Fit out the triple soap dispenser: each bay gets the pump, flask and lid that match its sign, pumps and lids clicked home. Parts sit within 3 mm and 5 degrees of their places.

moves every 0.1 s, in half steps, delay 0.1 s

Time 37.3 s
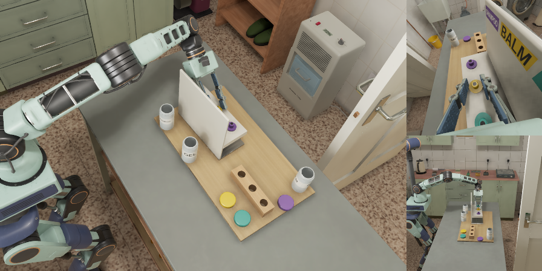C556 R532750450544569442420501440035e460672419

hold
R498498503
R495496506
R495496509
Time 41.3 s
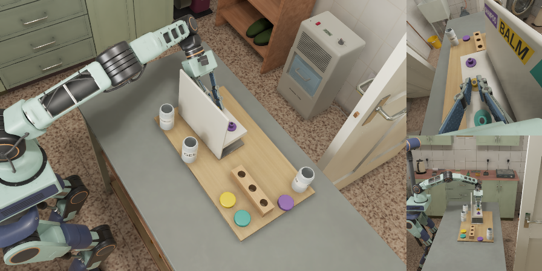C556 R532750452543569441419500441017e459673421

R499498502500500500540
R500504500500500500535
hold
R498502499
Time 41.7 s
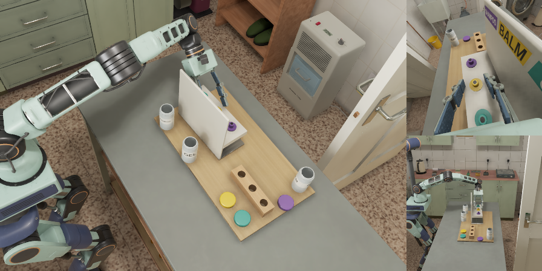C556 R532749452543568441419501441061e459673421

hold
hold
R499496502
R495486506
R494470513500498500500
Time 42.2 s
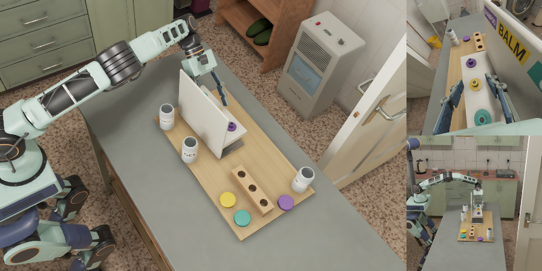C556 R531749452543568441419501441063e459672421

R495452522
R498432522500494500500
R505414517500488500500
R506400502502482501500
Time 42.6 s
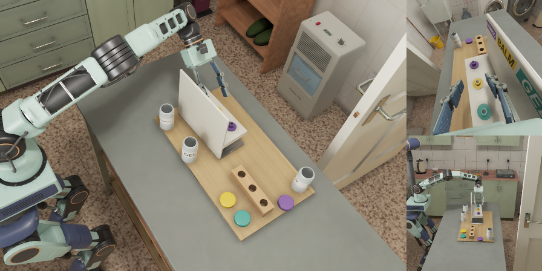C556 R531739456545569443421501439063e456668422

R499398489502478501500e476434450
R484408475502476501500e471426434
R470420464502476501500
R456438449500476503500
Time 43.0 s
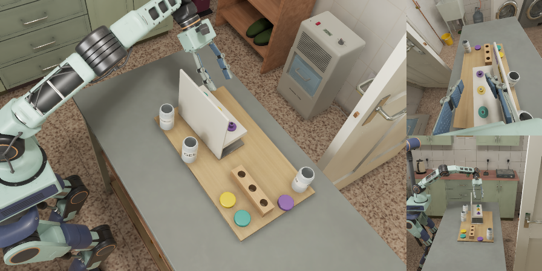C556 R530718454553570451431501427063e451654412

R442460438500476503500
R432482431500476503500
R429502428500478503500
R434522432500478503500e401442439
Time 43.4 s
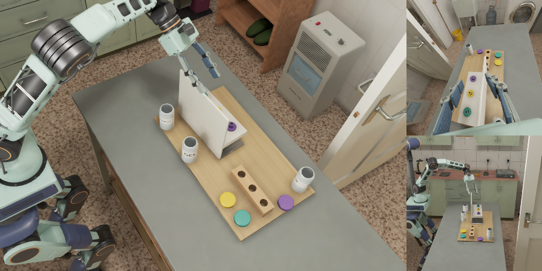C556 R518708441560570462447501415063e435635393

R443542440499478504500
R456564447501478506500
R468582457502480504500
R477594464500480503500e494500485
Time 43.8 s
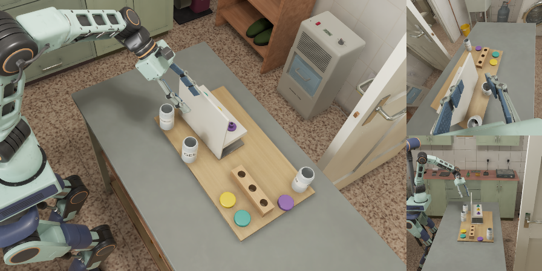C556 R505716428565571474462500407063e414625384

R487600469499480504500e527512478
R492596475502482504500e547518476
R497582482502486504500e554524477
R500564487500490503500
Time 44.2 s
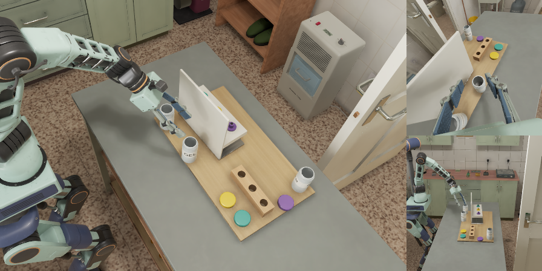C556 R502737421567573484477500403063e418626380

R503542492500494500500
R502520497
R500508500
hold
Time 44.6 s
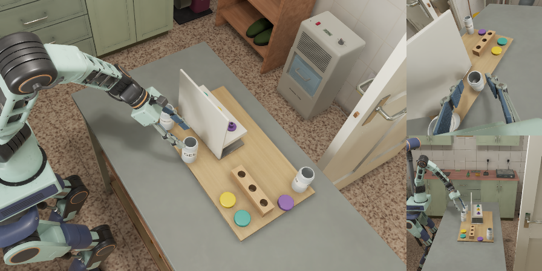C556 R502748419567573488482500402063e426631377

hold
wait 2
R501502498
hold
hold
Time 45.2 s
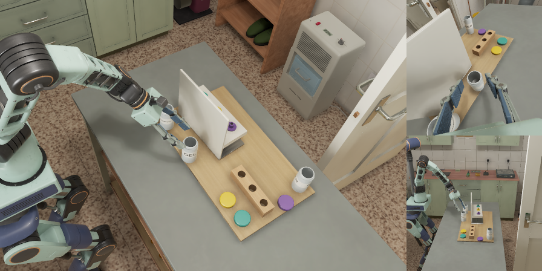C556 R502748419567573487482500402063e427631377

hold
R503508500500500500505
R508518499
R517534498
R521546496502498501500
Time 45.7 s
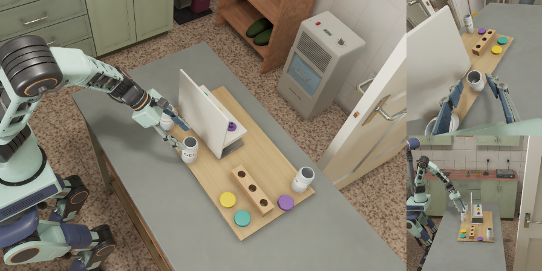C556 R503750419567573487482500402068e429632376

R524554496
R522550495500500500500e557546486
R517538498
R511522499
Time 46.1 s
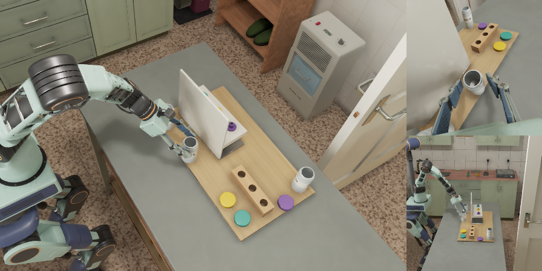C556 R508761418566574488482500402068e441641374

R504510498
hold
hold
hold
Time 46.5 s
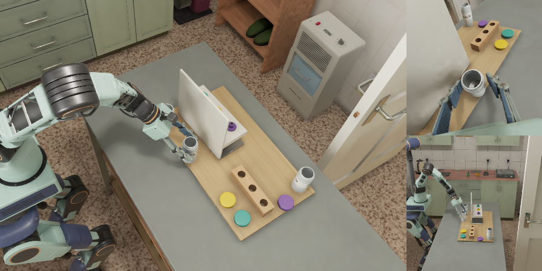C556 R509764417567574488482500402068e444644373

R500500500500500500460
R500500500500500500460
R500500500500500500460
R500500500500500500460
R500500500500500500490
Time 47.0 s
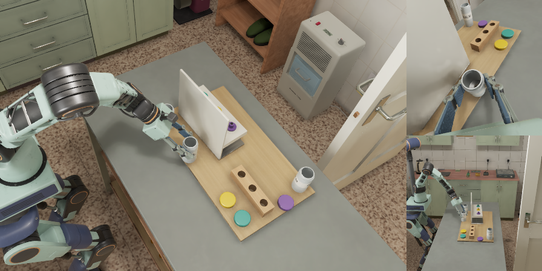C556 R509764417567574488482500402049e444644373

R500500500500500500490
R500498500500500500490
R500488500
R499474502
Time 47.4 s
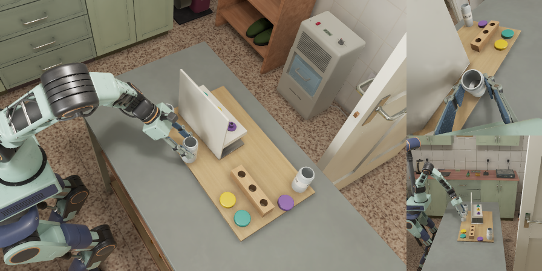C556 R509764417567574488482500402049e444644373

R496452505500502500500
R497430508500506500500
R494412513500510500500e431450519
R492400519500514500500e427452524
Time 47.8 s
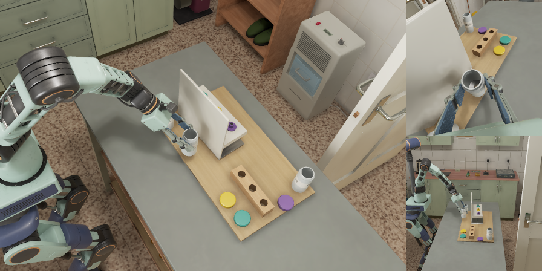C556 R509751419566574486479500402049e435637375

R490398523500514500500e429458525
R490398525498514499500e437468524
R492398527498516499500
R494398531499516502500
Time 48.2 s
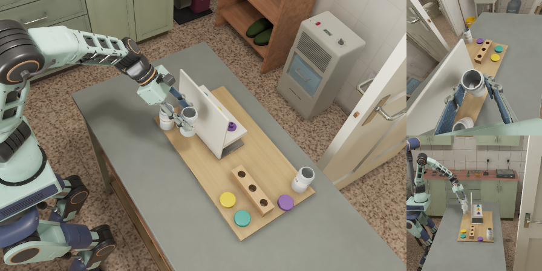C556 R507728424565573479469501405049e420627380

R500400536499516502500
R504404539500518500500
R513414548501518498500e540516517
R525428556500518497500
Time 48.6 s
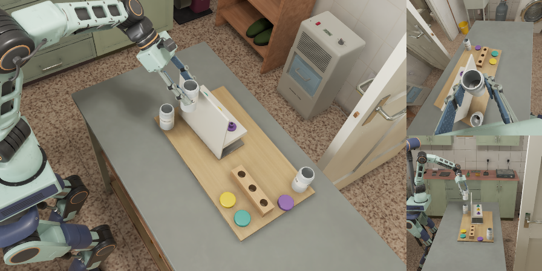C556 R507706432561574471457500410049e414625385

R542452566498520499500
R550478575500520500500
R551508577500518497500
R548530571498518496500
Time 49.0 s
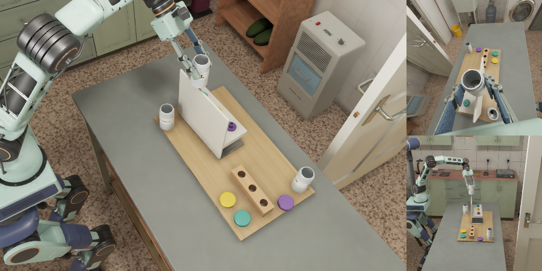C556 R515697447555575463444500417049e432634394

R537558566500518497500
R526580557500518497500
R512592546500516497500
R502598540501516498500e534564553
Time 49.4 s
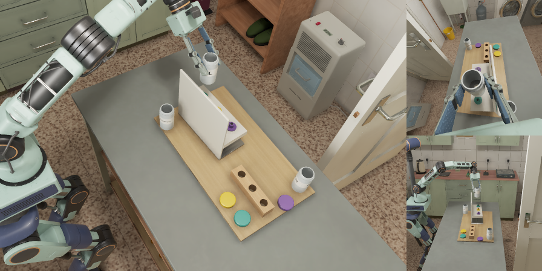C556 R522711461550574454433500426049e446649413

R496590527501514498500e529556538
R493578518500510500500
R491554511500508500500
R492534507
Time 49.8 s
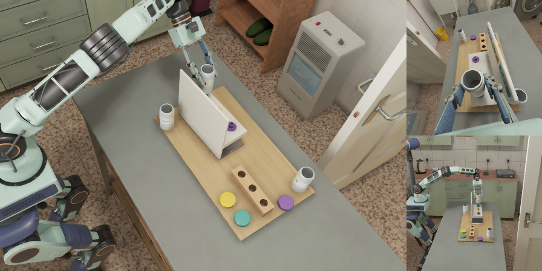C556 R521730466546573450426500433049e452661423

hold
R500504500
hold
R500500500500502500500
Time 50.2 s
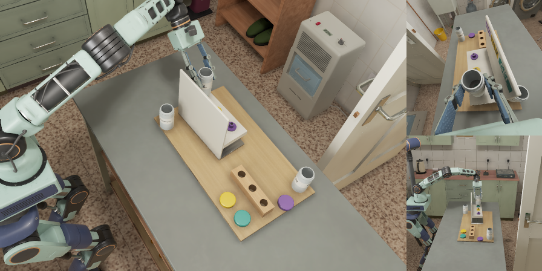C556 R520732467546573449425501434049e453663424

hold
hold
R500508500
R498516499
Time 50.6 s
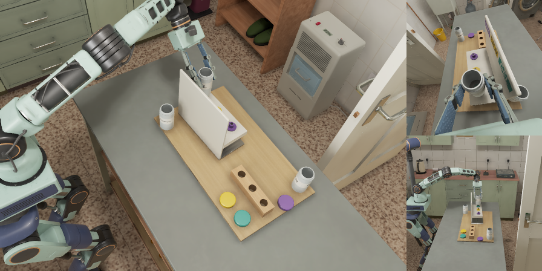C556 R520733467545573449425501434049e453664424

R500518500500498500500
R500516500
R500512500
R500508500
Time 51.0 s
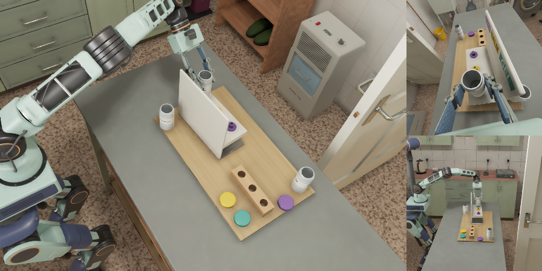C556 R520736467546573449425501434049e453665424

hold
hold
hold
R500516500
R500528500
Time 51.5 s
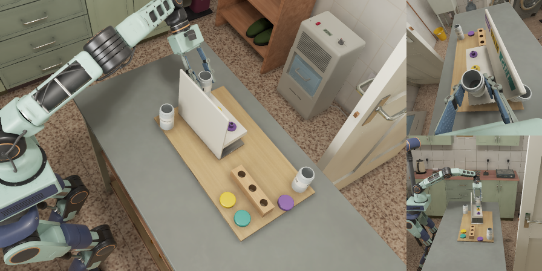C556 R520737467546573449425501434049e453665424

R500526500
R500516500500500503500
hold
hold
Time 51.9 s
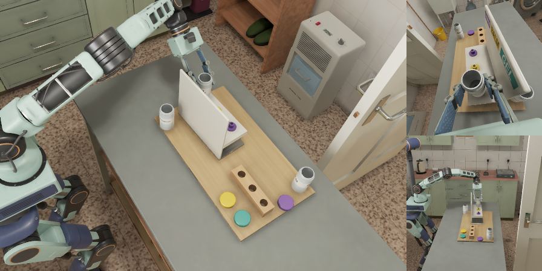C556 R520739467546573449425501434049e454666425

R500508500
R500502500502500501500
hold
hold
R500502500500500500514
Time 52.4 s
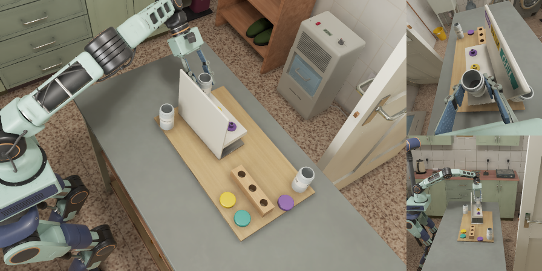C556 R520739467546573449425501434049e454666424

hold
hold
hold
R498494503
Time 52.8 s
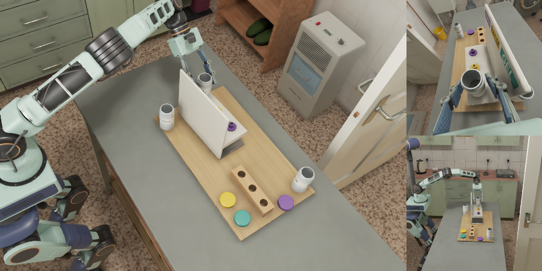C556 R520740467546573449425501434063e454666424

R494486508
R488472516
R482458519
R488444516500498500500
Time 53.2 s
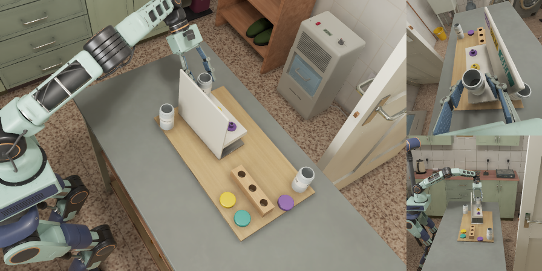C556 R519736468546573449425501434063e453665425

R503434502500494500500
R522440485498492499500
R541456468498490499500
R556476452498486499500
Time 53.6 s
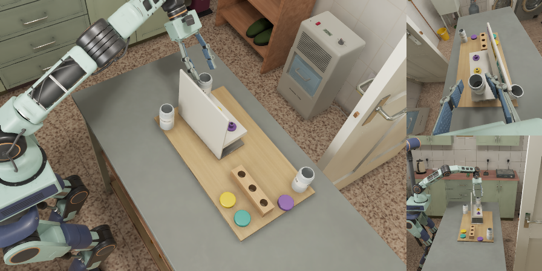C556 R519723469548573451428501431063e450660424

R567492438498482499500e515482436
R573508431497480498500
R577518426498478496500
R575520425500480497500
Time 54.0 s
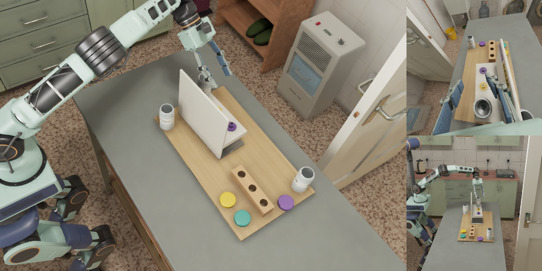C556 R533721456554572456437500422063e452656412

R574522426498480499500
R576524427498480499500
R574524429500480497500
R574524426500480497500
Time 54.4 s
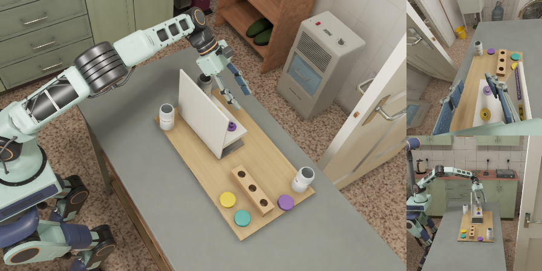C556 R550726440561570464450500414063e455654398

R573524428500482497500e515516440
R574526426500482497500
R574528426500480497500
R573526428501480496500
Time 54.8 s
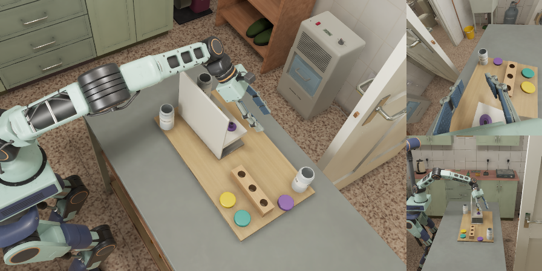C556 R566732423567569473462500407063e458658385

R571528426501480496500
R570534425500478497500
R565538424500478497500
R560538431500482497500
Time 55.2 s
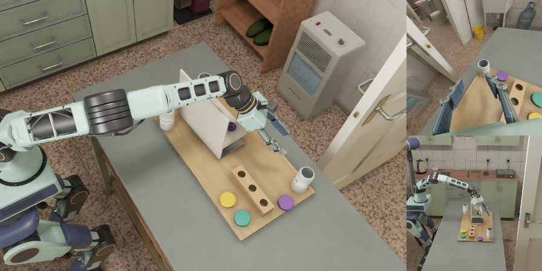C556 R582738407571568483478500403063e461664374

R553540440501484496500
R541536458500488497500
R526526474500494497500
R513514490501496498500
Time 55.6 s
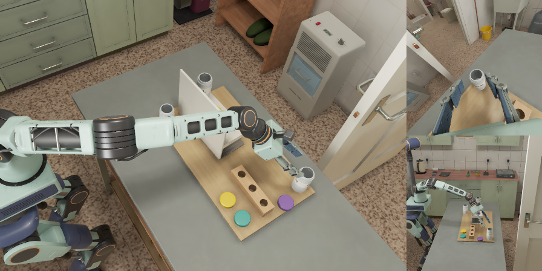C556 R593747394574567492489499401063e464674366

hold
hold
R500500503
hold
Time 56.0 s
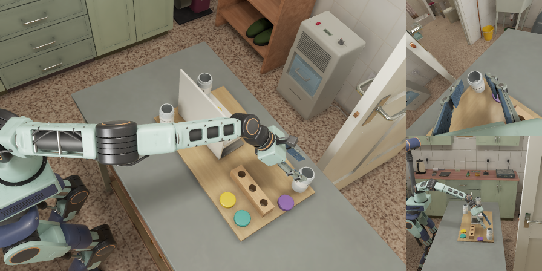C556 R595749392574567494491500400063e465676365

R503506500500500500505
R506512499
R511524499
R520540498
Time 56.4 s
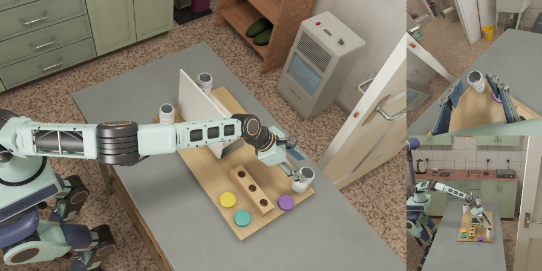C556 R595750392574567494491500400068e465677365

R527552498
R528554500498502499500
R522544497
R514528498500500500500
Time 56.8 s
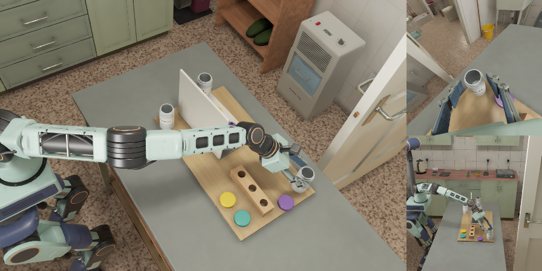C556 R601760392574567493491499400068e469687369

R508516496
hold
hold
hold
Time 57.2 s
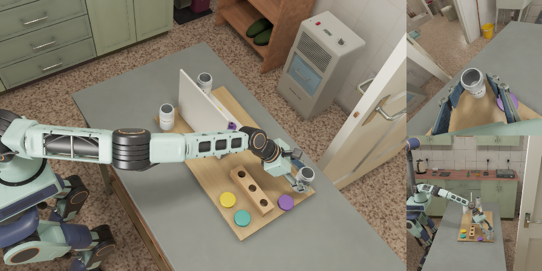C556 R603764391574567493491499400068e471691370

R500500500500500500460
R502500501500500500460
R502500501500500500460
R499500502500500500460
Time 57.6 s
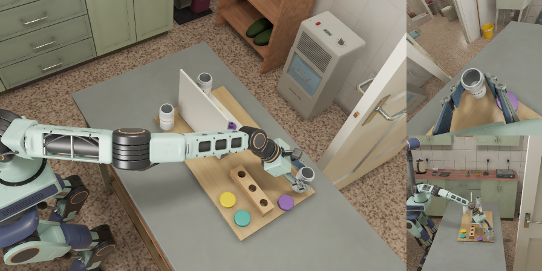C556 R603764392574567493491499400055e471692370

R498500499500500500460
R500500500500500500490
R500494500500500500490
R499484502500500500490
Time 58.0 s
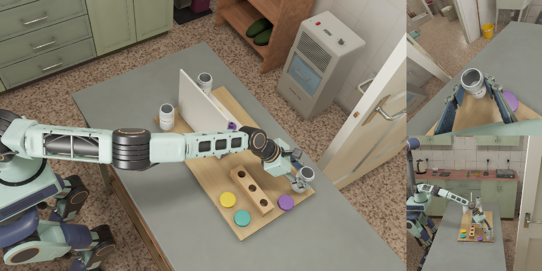C556 R603764392574567493491499400049e471691370

R492466507500502500500
R481448518500506500500e490460500
R465438534500512500500
R449440549500518500500
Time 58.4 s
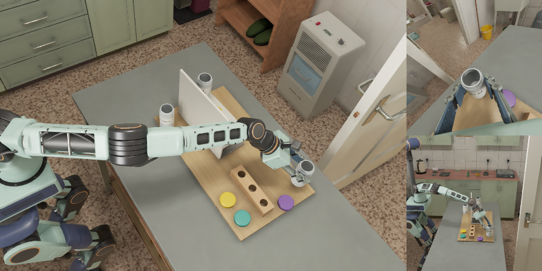C556 R600755394574566490488500401049e470686370

R437446560499522502500
R430450565499524502500
R428456565499524502500
R425462565500524500500
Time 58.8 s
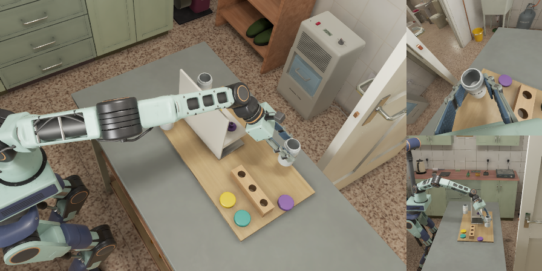C556 R586743408572566479472500404049e465671377

R425464565500526500500
R422466566500526503500e487474551
R422468566500524503500e489482550
R420472565499524502500
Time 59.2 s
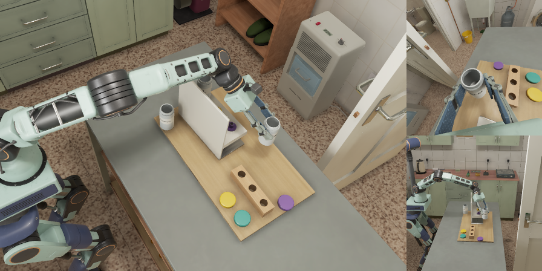C556 R569735422567566466455500411049e461662388

R419474566499524502500
R416480566502526501500
R415486565502526501500
R415496565499526502500
